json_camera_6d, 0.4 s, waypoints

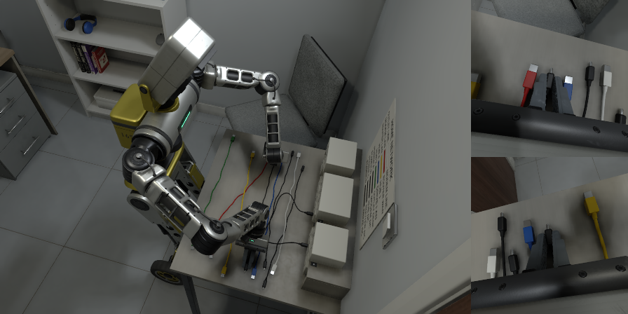R 42 391 1303, -19 96 23, -96 -23 16, 11. L 187 -11 1616, 17 -3 99, 96 22 -16, 11. Base. Camera 1285, 1 -61 -79
{"right": {"position": [0.042, 0.391, 1.303], "rotation": [-0.208, 0.185, -0.961, -0.959, -0.231, 0.163], "gripper": 0.011}, "left": {"position": [0.187, -0.011, 1.616], "rotation": [0.214, -0.975, -0.061, 0.963, 0.221, -0.156], "gripper": 0.011}, "base": [0.000, 0.000, 0.000]}

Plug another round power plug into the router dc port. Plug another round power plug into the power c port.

{"right": {"position": [0.048, 0.380, 1.293], "rotation": [-0.182, 0.191, -0.965, -0.968, -0.205, 0.142], "gripper": 0.000}, "left": {"position": [0.190, -0.015, 1.602], "rotation": [0.237, -0.970, -0.059, 0.953, 0.244, -0.181], "gripper": 0.000}, "base": [0.000, 0.000, 0.000]}
